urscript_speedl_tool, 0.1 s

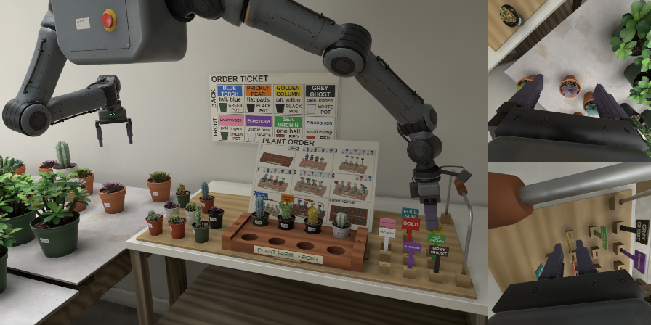R 498 456 952, 16 99 -6, -37 0 -93, 26. L -488 295 1379, 0 100 0, -92 0 -40, 94. Base. Camera 567, -1 27 96, 100 3 0

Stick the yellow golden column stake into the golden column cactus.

speedl(in_tool([0.000, 0.000, 0.000, 0.00, 0.00, 0.00]), a=5) # right
rq_move(184) # right
speedl(in_tool([0.000, 0.000, 0.000, 0.00, 0.00, 0.00]), a=5) # left
rq_move(0) # left
set_base([0.000, 0.000, 0.00])
